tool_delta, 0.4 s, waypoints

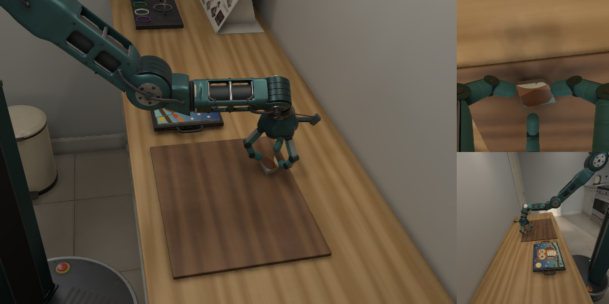R 166 776 944, 0 100 0, -39 0 -92, 51, tips 0 -33 138, 30 17 139, -30 17 139. Base. Camera 809, 4 63 78, 100 -7 0

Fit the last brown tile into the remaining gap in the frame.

R500501518500500500497t500503498i498499497m503499497
